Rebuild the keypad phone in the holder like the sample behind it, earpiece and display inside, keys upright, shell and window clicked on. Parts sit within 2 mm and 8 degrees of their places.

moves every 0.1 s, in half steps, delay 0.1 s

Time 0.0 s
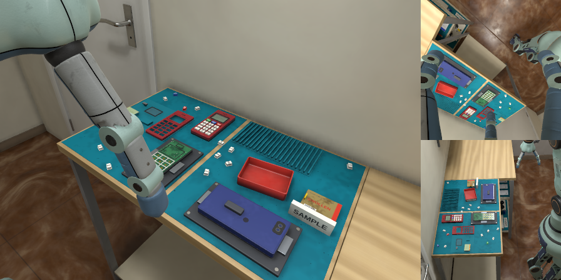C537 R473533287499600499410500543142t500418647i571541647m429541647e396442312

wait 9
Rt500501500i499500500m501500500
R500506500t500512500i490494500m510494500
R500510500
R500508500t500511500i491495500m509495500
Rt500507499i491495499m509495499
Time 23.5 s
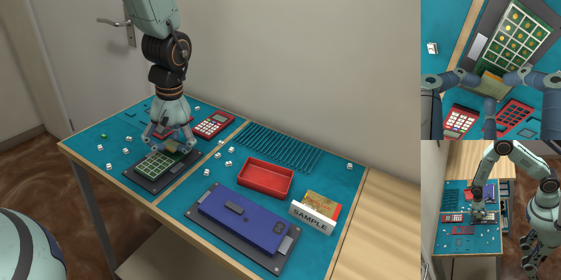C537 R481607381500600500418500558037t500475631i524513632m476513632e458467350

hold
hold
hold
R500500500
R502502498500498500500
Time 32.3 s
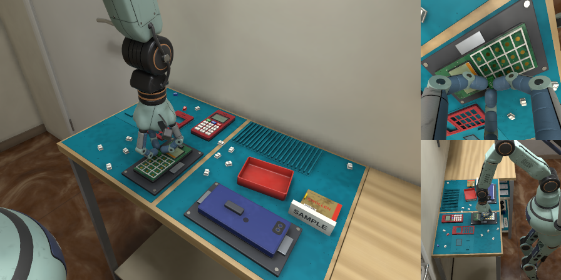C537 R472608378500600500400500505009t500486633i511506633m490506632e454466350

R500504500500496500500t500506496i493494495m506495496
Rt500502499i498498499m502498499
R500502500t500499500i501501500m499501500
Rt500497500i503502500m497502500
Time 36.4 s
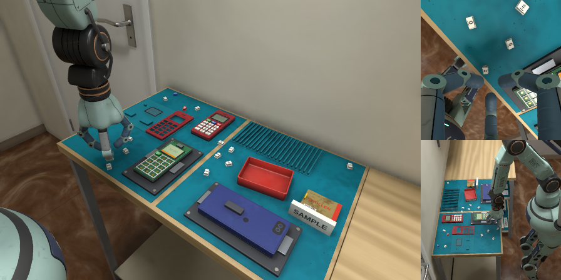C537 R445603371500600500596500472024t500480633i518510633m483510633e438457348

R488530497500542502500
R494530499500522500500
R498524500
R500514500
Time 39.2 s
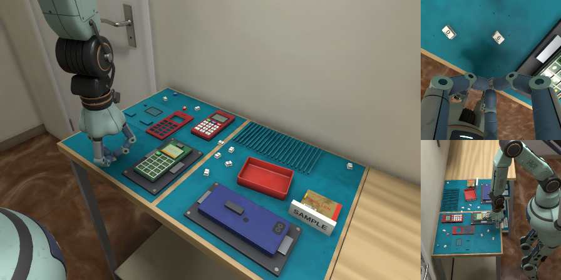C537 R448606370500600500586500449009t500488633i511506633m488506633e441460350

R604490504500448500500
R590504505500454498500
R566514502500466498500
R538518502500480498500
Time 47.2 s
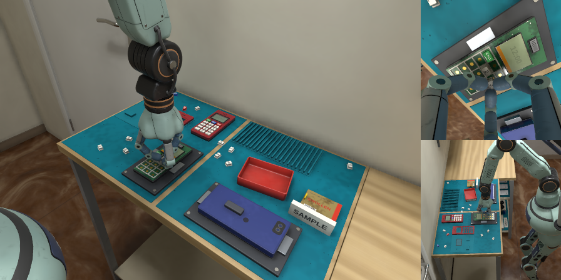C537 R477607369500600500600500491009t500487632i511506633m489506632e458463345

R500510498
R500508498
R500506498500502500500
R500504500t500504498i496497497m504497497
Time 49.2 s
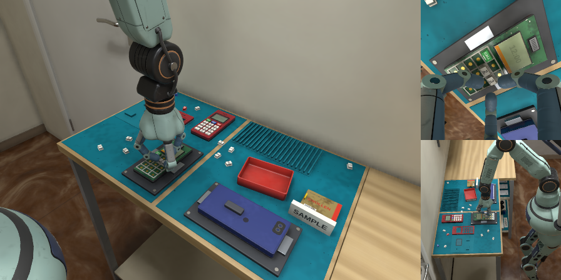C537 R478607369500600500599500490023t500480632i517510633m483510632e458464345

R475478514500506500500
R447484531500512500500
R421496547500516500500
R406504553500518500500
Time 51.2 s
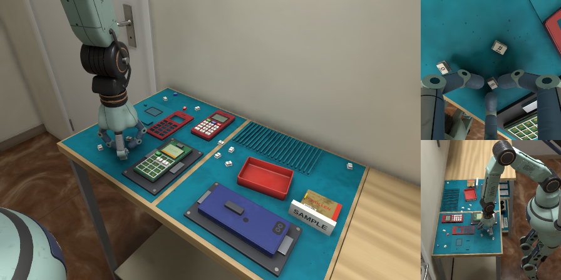C537 R449615385500600500596500471023t500480632i517510633m483510632e442469360

hold
Rt500506500i496497500m504498500
hold
Ri496498500m504498500
Rt500504500i495498500m504497500
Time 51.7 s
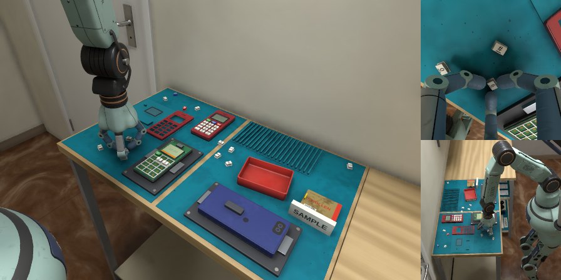C537 R449615385500600500596500471017t500484632i515508633m485509632e442470361

Rt500504500i495498500m504497500
Ri495497500m504497500
Rt500499500i499499499m501500500
Rt500502498i496497496m504498497
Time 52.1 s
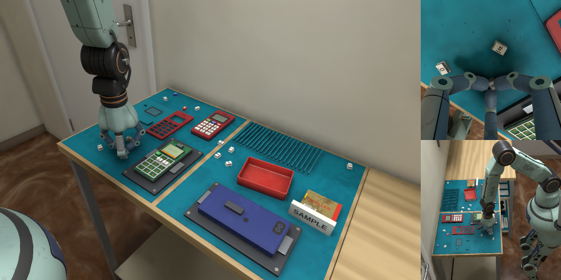C537 R449615385500600500596500471010t500488633i511507634m488506633e442470360

R500500500i495497496m505498496
R500492500t500503498
R500482500t500504497m505497496
R506468497500498500500i494497496m506497496
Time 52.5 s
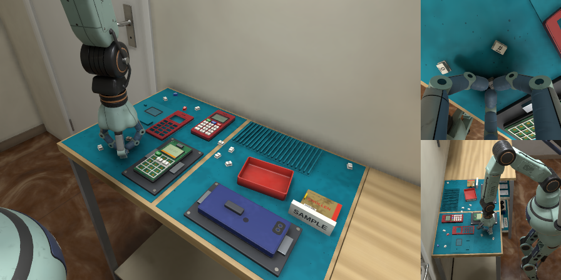C537 R449614385500600500596500471009t500487632i511506633m489506633e442469360

R515458491500496500500t500505497m506496495
R530458479500494500500i493496495m507496495
R545464466500490500500t500506496i492496494m508495494
R561476456500488500500
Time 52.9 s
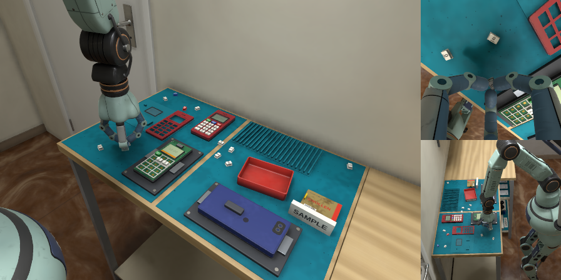C537 R452606383500600500596500473009t500488632i511506633m489506633e442463353

R567490450500486500500
R569498448500484500500
R567500452500486498500
R554508461498488498500
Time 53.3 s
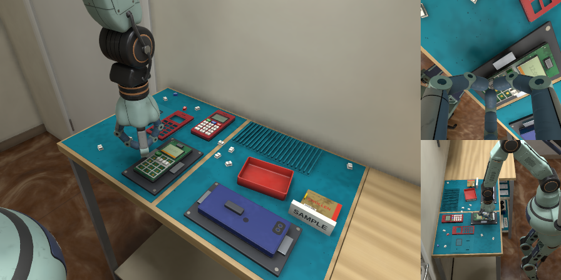C537 R466603372499600501599501483009t500488632i511506633m489506633e450460345

R539514470498490500500
R524518484
R509516493
R502510498
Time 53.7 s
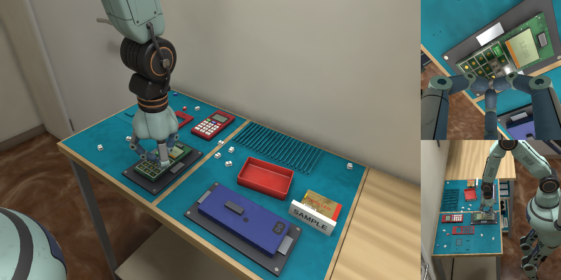C537 R475605366499600500600501490009t500488632i511506633m489506633e456462343

R500504500500500498500
hold
hold
R500502500
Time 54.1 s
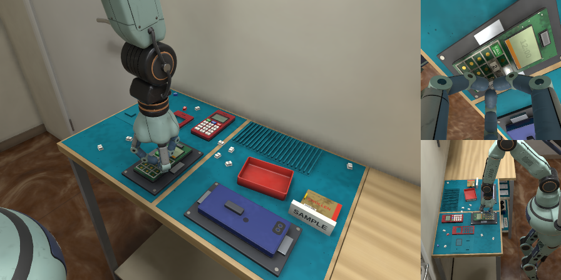C537 R475607366500600500600500490009t500488632i511506633m489506633e457462344

R500506502
R500508502
R500506500
R500504500
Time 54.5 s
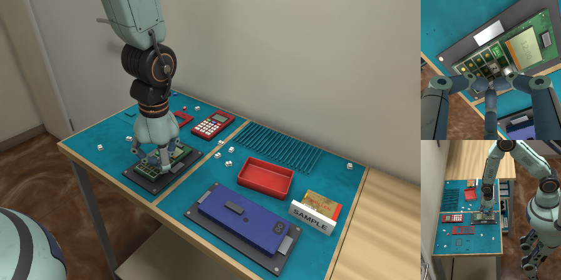C537 R475608366500600500600500490009t500488632i511506633m489506633e457463345

Rt500505497i494496496m506496495
R500502500500498500500t500502499i498499499m502498499
Rt500499500i501501500m499501500
Rt500496500i503502500m497502500
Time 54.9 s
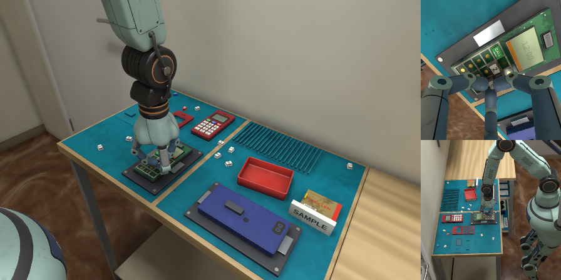C537 R475608366500600500600500491009t500488632i511506633m489506633e458464345

hold
hold
hold
hold
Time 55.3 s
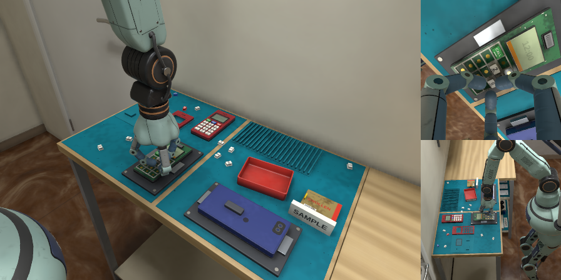C537 R475609366500600500600500491016t500484633i514508633m486508633e458464345

Rt500496500i504502500m497502500
R500494500
R500490500
hold
hold
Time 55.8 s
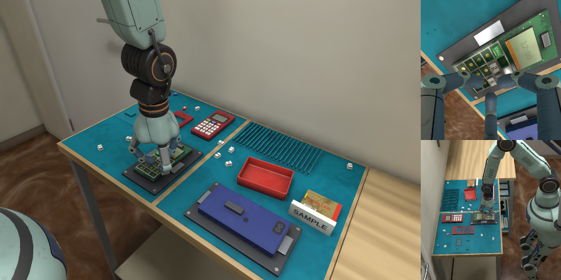C537 R475607366500600500600500491023t500480633i517510633m483510633e457463344

hold
R500492500
R500484502
R499480512500498500500
R497480528500496500500
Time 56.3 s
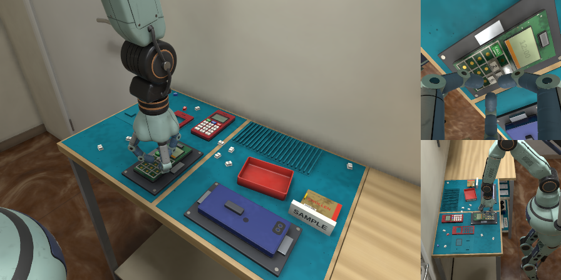C537 R475606366500600500600500491024t500480633i517510633m483510633e456462343

R495488554500492500500
R490498579500486500500
R488502599500482500500
R487500611500480500500
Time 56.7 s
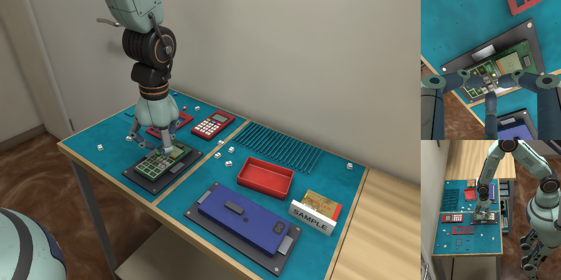C537 R474603377500600500600500498024t500480633i518510633m483510633e453462346

R487500613502478502500
R487500615502478502500
R489502615502480500500
R489502615502480500500
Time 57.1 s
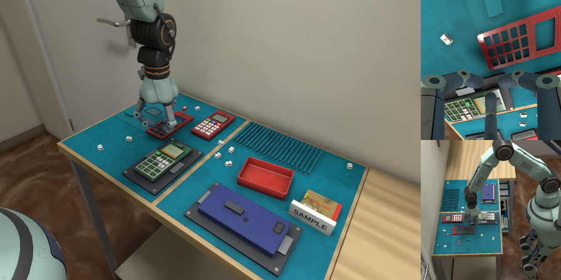C537 R472603402500600500599500514024t500480633i518510633m483510633e450470357

R487500613502478500500
R487500611502478500500
R489500613502480500500
R489502613502480500500
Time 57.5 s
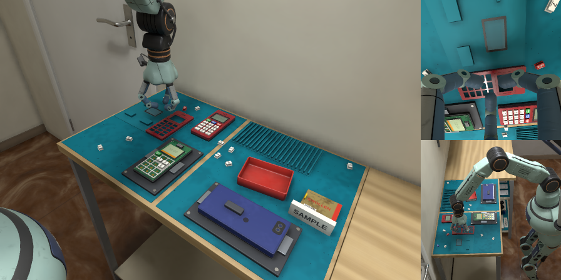C537 R469603427500600500596500529024t500480633i518510633m483510633e447481368

R489506609502480500500
R488512601502482500500
R492522582502486498500
R495532556502490498500
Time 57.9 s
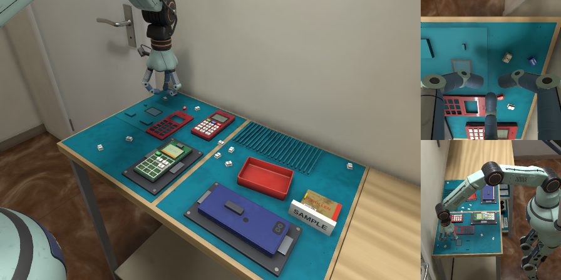C537 R467604450499600499590501543024t500480633i518510633m483510633e445500379

R499530528502494500500
R501524510
R500512502
R500504500
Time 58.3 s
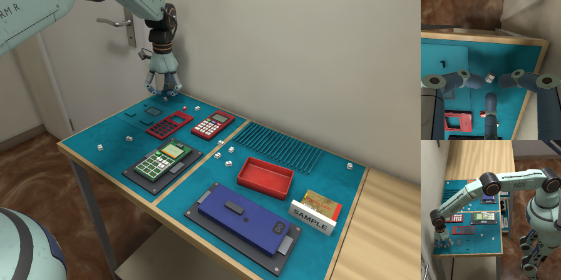C537 R466610458500600499588501547024t500480633i518510633m483510633e445512383

hold
hold
R502508500
R502516500
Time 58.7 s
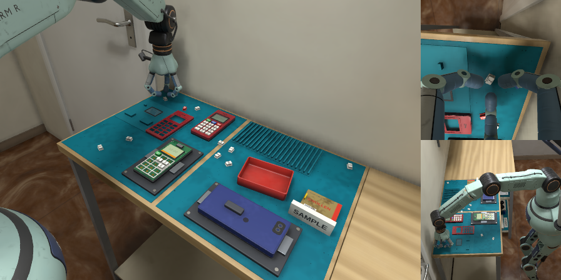C537 R466611458500600500588500547024t500480633i518510633m483510633e445512383

R502518498500498500500
R502516498
R502512500
R502506500
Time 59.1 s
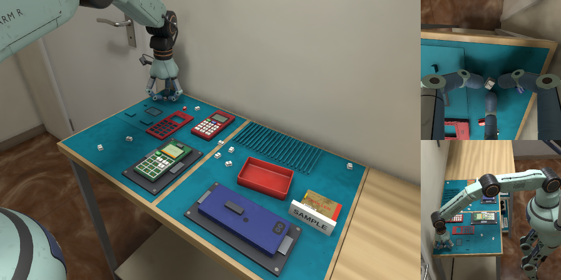C537 R467615458500600500588500548024t500480633i518510633m483510633e445514383

R500504500
hold
hold
Rt500505500i495498500m504497500
hold
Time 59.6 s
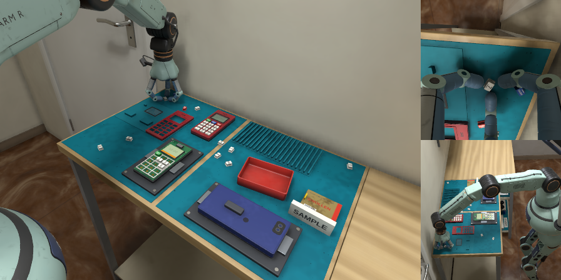C537 R467615458500600500588500548024t500480633i518510633m483510633e445515383

Rt500505500i495498500m505497500
Rt500504500i495497500m505498500
Rt500504500i496497500m505498500
Rt500504500i496497500m502499500
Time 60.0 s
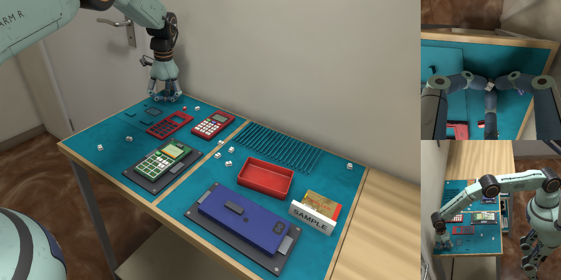C537 R467615458500600500588500548013t500485633i512508633m488507633e445515383

Rt500501498i497498497m503498497
Rt500503496i493496494m507496494
R500500500t500505495i491494492m510494492
R500490500m509495493
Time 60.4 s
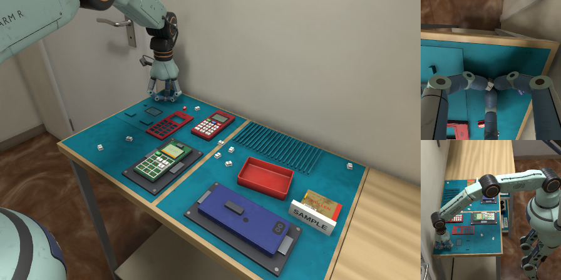C537 R467615458500600500588500548011t500486632i512507633m489507633e445515383

R500480498i491495493
R501468490500498500500
R500458480500496500500
R500456454500494500500
